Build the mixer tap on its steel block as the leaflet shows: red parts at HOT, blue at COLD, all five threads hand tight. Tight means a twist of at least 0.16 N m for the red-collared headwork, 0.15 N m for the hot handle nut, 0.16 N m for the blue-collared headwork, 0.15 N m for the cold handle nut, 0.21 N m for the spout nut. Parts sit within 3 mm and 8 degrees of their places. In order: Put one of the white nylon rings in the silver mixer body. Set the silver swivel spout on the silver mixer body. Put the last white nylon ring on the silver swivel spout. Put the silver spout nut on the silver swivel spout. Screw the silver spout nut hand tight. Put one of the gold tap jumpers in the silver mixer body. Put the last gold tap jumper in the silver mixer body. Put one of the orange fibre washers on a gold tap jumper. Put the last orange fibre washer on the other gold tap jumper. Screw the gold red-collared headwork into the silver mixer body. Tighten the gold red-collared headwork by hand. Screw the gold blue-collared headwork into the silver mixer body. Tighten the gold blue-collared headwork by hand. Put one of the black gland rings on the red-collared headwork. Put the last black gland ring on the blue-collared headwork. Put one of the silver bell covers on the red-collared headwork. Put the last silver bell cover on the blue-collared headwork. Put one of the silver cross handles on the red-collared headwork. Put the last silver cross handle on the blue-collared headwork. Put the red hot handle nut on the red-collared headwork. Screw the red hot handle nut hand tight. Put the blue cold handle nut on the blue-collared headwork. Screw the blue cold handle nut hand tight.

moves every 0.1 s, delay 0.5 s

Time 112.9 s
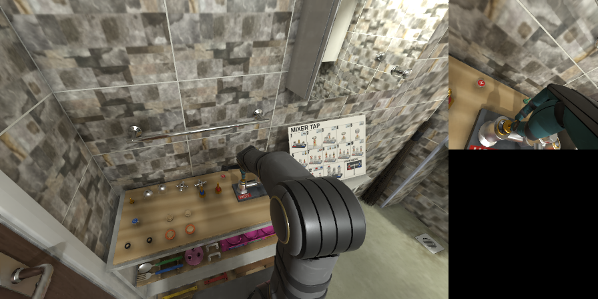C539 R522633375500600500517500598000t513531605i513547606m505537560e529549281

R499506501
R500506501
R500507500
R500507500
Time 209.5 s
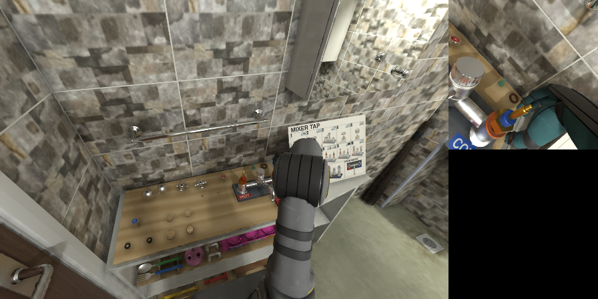C539 R562639389500600500473500596035t511515605i520563605m505563605e535559303

R499500477t501503500
R509500478t499500500
R516500491
R519500504
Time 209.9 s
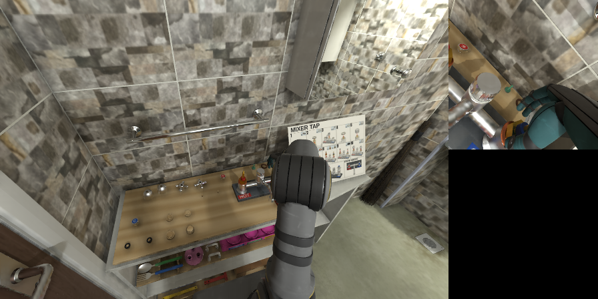C539 R553639387500600500473500596036t513514604i520563605m505563605e533556300

R521500511
R525500510
R527500505
R527500502m499495499
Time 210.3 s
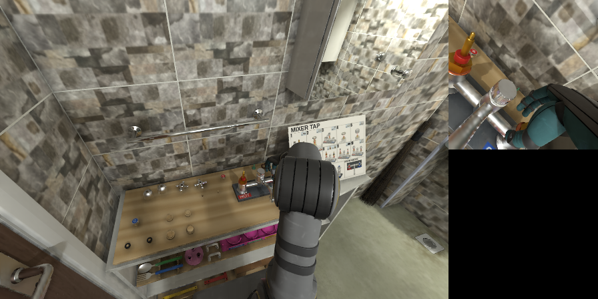C539 R554639381500600500473500596034t514516604i520563605m505563605e534554295

R522500508
R514501516i499493500m500499500
R500500522i499494500
R489500521i500498500m500501501
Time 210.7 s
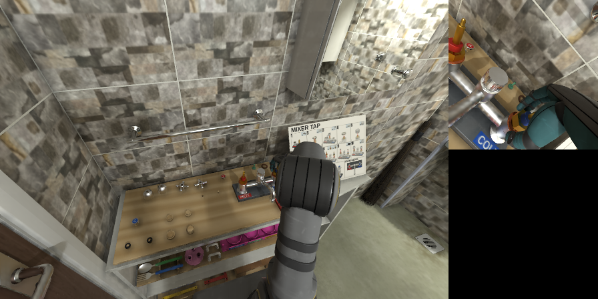C539 R561639384499600500473500596037t513516604i521567605m505565605e536556299

R482500510i500501500
R481500498m500501500
R480500491
R479500491t500500501
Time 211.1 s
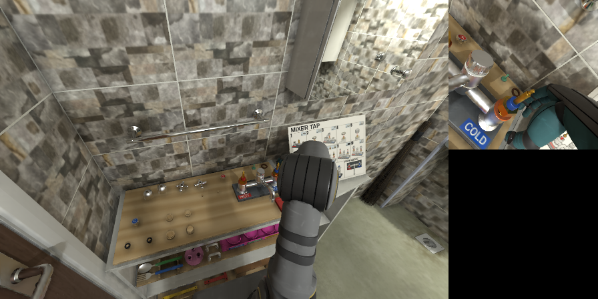C539 R566639388500600500473500596033t513516604i520562605m505562605e538559304

R476500496t503501501
R475500500
R482500502t505506500
Rt504507500
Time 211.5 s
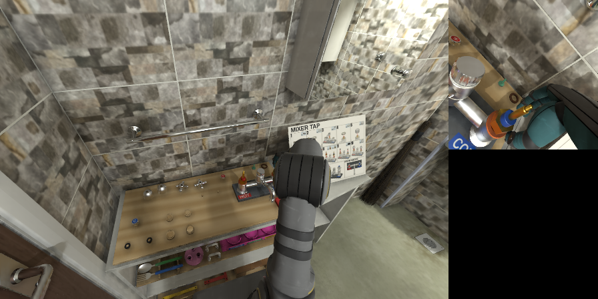C539 R561639389500600500473500596036t510514604i520563605m505563605e536559303

Rt501504500
Rt499500500
hold
hold
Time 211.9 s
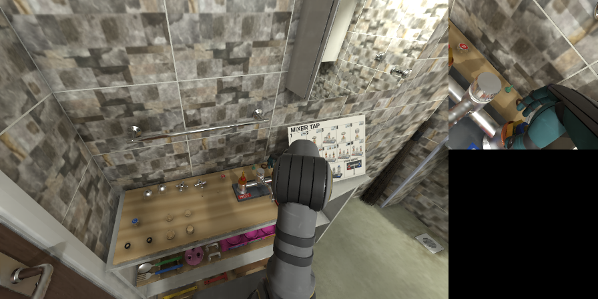C539 R554639388500600500473500596039t512511605i520563605m505563605e533557301

R497500490
R496500481
R501500476
R509500478
R517500491
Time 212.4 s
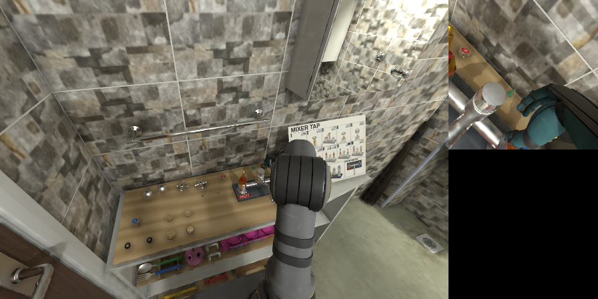C539 R553639388500600500473500596035t513516605i520563605m505563605e533557301

R519500503
R522500510e502508515
R524500510m500497500
R527500505m499495499
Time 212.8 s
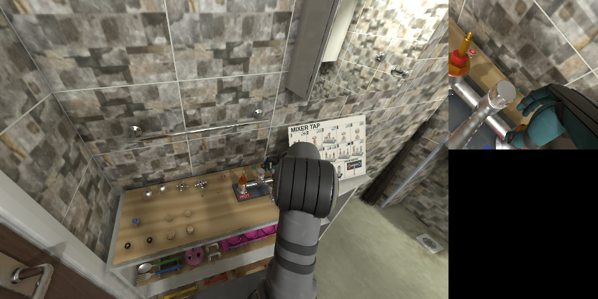C539 R553639382500600500473500596035t513516605i520563605m505563605e534554296

R527500502
R522500508m499496499
R513500517i499493499m500499500
R500500523i499493499m500501500
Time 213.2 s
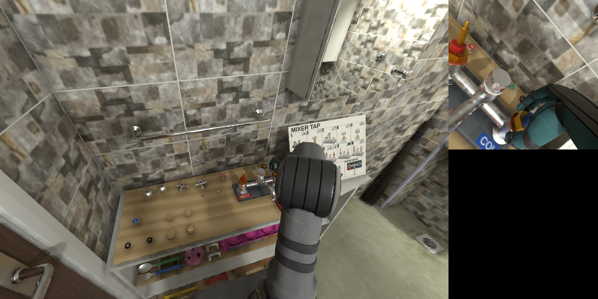C539 R560639384499600500473500596037t513516605i521566606m506566606e535556299

R489500521i500498500
R483500510i500501500
R481500497
R480500491
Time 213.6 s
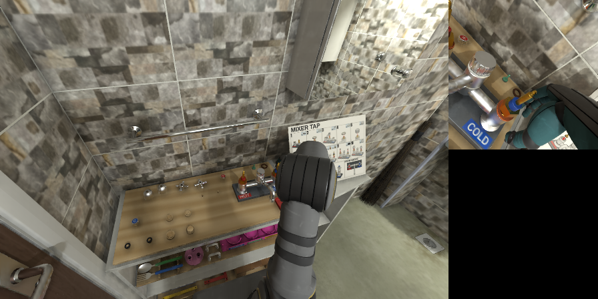C539 R566639386500600500473500596034t513516605i520564605m505562605e537558303

R479500491
R476500496
R475500498t505503499
R479500492t506506499
